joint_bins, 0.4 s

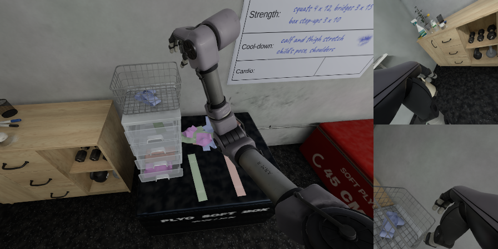R joints 59 34 106 16 -101 15, 577 -495 690, 44 -17 -88, 82 -32 47, 52, tips 15 13 125, 23 80 125, 5 80 125, -14 81 122, -35 80 109. L joints 31 27 97 27 -90 3, 592 425 359, 0 0 -100, -100 0 0, 96, tips 15 12 123, 26 -105 124, 5 -106 125, -16 -106 122, -40 -102 103. Torso joints 411. Base. Head -53 46. Camera 209 -64 926, 42 -55 -72, -79 -61 0

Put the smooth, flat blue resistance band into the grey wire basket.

done
